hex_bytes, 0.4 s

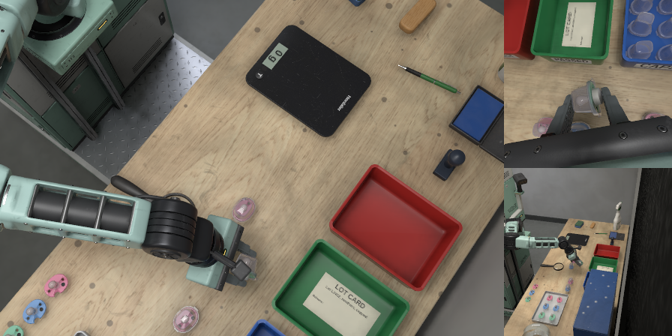R -12 1012 92, 47 87 -17, -33 0 -94, 43. Camera 1102, 0 97 26, 100 0 0

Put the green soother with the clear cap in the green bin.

9617F5834800800800BFB
